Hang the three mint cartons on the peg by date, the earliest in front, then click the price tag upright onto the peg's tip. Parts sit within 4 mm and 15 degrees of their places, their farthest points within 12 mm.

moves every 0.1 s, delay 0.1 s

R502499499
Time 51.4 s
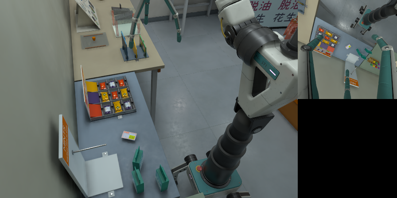C548 R504601415500600500524500403175t500404700i583548700m417548700e551543490

R502501501t500506500i495497500m505497500
R502505505499499501500t500512500i490494500m510494500
R503513514498499501500t500512500i490494500m510494500
R504523525497498501500t500511500i491495500m509495500
R506533536495497502500t500511500i490495500m510495500
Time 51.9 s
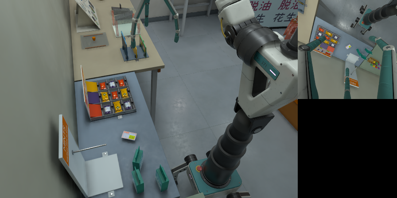C548 R505604418499600499525499403154t500417700i572542700m428542700e552547495

R507541543493496503500t500511500i491495500m510495500
R507547546490496504500t500511500i491495500m509495500e517581561
R507551546488495505500t500511500i491494500m509494500
R506552541487495506500t500511500i491494500m509494500
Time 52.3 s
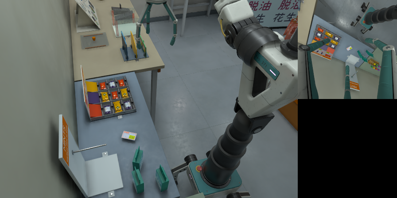C548 R506618432496599489529491405127t500431700i561535700m439535700e558571514

R506551533486494507500t500511500i490494500m510494500
R505549524485493508500t500511500i490495500m510494500
R504550514483493510500t500511500i490495500m510494500e523636508
R503552506481492511500t500512500i490494500m510494500e529639492
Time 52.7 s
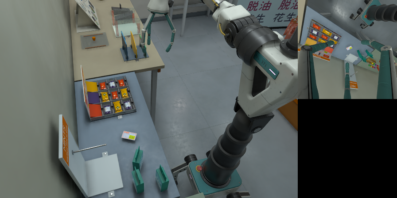C548 R507636443489595471538477410097t500446700i548528700m452527700e564613525

R502551491480492512500t500512500i490494500m510494500
R500548474480492513500t500512500i490494500m510494500
R498541456483492513500t500512500i490494500m511494500
R498533443487492511500t500512500i489494500m511494500
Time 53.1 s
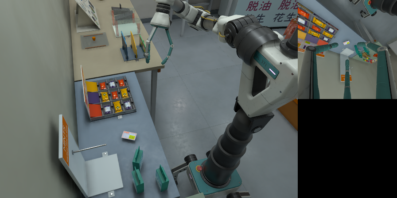C548 R506652437480583448550463422068t500462700i536521700m465520700e574650518

R498524437492493509500t500513500i489494500m511494500
R498517433496493507500t500513500i489494500m511494500
R498512434499494506500t500513500i489494500m511494500e469491496
R499509436502495504500t500506500i489494500m510494500e456482496
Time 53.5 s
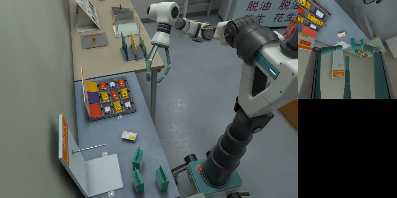C548 R505661416477576439560462430035t500479700i522513700m479512700e569653515

R500506440504496503500t500504500i495497500m505497500e448480492
R500505447505496502500t500503499i498499499m502499499e446485484
R500503451505496501500t500501500i499499500m501499500e447499473
R501504452506496500500e445512459
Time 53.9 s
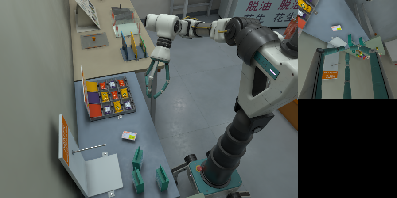C548 R505664397477578441565468432020t500485699i515509699m486508699e550649509

R502504446509496499500e436519440
R503505438512496499500
R504505431515495499500
R505507428518494498500e429485409
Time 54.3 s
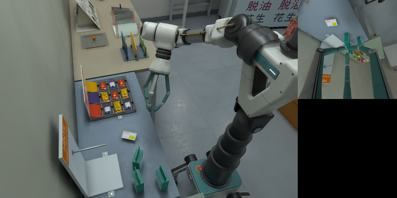C548 R505666379481584449568474432019t500484700i514508700m486507700e526655483

R508508428520494496500e434463412
R509511429522494495500e441447414
R512515431524493494500e452442412
R514518434524492494500e465441411
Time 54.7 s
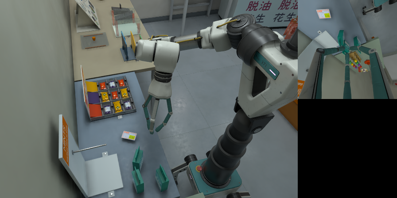C548 R507670355489594469572486432019t500484700i514508700m486507700e504640451

R516521441523493494500e478446417
R516521451520494494500e489456429
R513518465514496495500e497471447
R509512478509497497500e500483466
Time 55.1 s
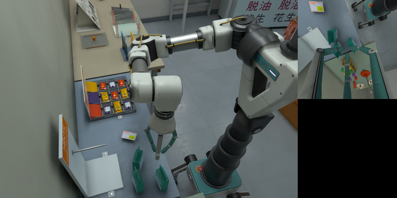C548 R513678338498600495577498437019t500484700i514508700m486507700e499624424

R506506489e501493483
Re500497495
hold
hold
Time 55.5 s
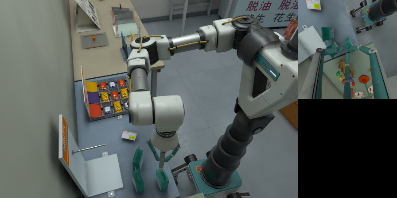C548 R514680334500600500578500438019t500484700i514508700m486507700e499622420

hold
R501499499
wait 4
R502499499
R502498498
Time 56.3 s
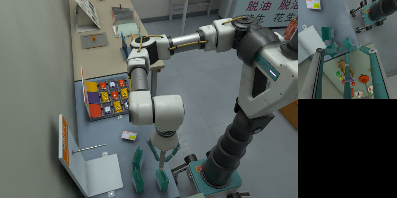C548 R514680334500600500578500438019t500484700i514508700m486507700e499622420

hold
hold
R502499499
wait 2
R501504499
